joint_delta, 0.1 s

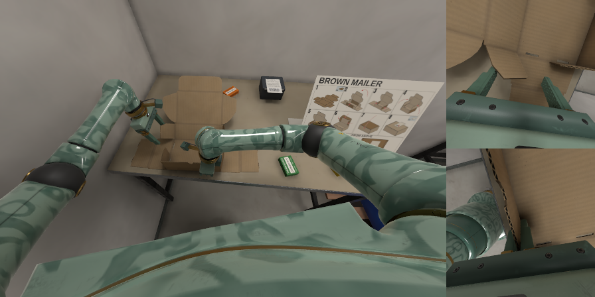R joints 60 16 -87 98 82 -95 35, 381 10 799, 4 14 -99, 97 -24 0, 3. L joints 55 20 -39 64 94 -115 -41, 563 189 848, -5 -25 -97, -97 23 0, 85. Torso joints 338. Base. Camera 132 -12 1359, 51 -9 -85, -17 -98 0

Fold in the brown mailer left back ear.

R495498499489493506499498 L503481466534483479565494 B500500500
